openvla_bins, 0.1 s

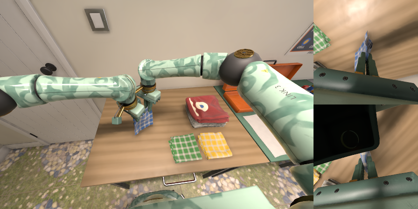R -45 20 553, -6 74 67, -83 -41 38, 10. L -98 68 504, 6 59 81, -83 -41 37, 5. Base. Head -8 48. Camera 1347, 0 -67 -74

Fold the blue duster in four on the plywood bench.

131 128 127 127 135 137 14 129 127 129 128 136 136 0 128 128 128 128 128
